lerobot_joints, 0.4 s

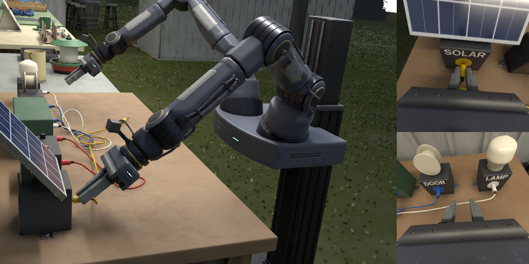R joints 34 37 13 88 24 3 119, 646 -419 120, 77 0 -64, 0 -100 0, 30. L joints 26 53 4 71 52 6 96, 715 411 53, 77 -1 -64, -1 -100 0, 13. Torso joints 512. Base. Camera 859 1314 502, -38 -87 -30, -92 37 9
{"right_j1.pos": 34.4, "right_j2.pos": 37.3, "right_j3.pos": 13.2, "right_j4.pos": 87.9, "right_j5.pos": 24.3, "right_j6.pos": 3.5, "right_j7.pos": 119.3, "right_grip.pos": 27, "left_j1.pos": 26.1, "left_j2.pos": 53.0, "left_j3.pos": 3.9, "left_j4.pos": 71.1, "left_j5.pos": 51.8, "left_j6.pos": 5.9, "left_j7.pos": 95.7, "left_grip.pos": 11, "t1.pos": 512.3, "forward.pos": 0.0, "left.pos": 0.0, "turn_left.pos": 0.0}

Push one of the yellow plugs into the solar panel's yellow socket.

{"right_j1.pos": 34.0, "right_j2.pos": 37.6, "right_j3.pos": 12.8, "right_j4.pos": 87.5, "right_j5.pos": 24.4, "right_j6.pos": 3.7, "right_j7.pos": 119.4, "right_grip.pos": 27, "left_j1.pos": 22.5, "left_j2.pos": 55.5, "left_j3.pos": -0.9, "left_j4.pos": 66.0, "left_j5.pos": 52.3, "left_j6.pos": 8.4, "left_j7.pos": 98.9, "left_grip.pos": 0, "t1.pos": 512.2, "forward.pos": 0.0, "left.pos": 0.0, "turn_left.pos": 0.0}
